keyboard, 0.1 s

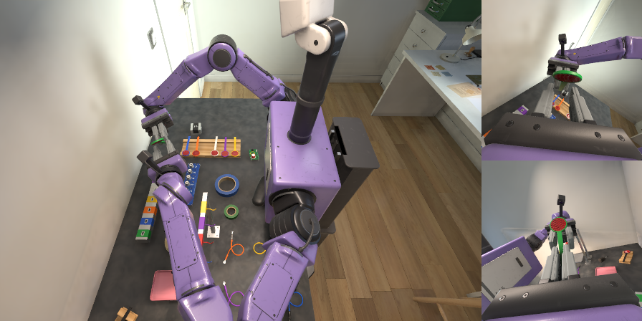R -252 530 512, 38 -10 -92, -89 25 -39, 9. L -234 524 466, -35 20 92, 89 -25 39, 32. Base. Camera 915, 0 78 62, 100 0 0

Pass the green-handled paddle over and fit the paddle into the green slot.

R> x9 L> a1 f1 w3
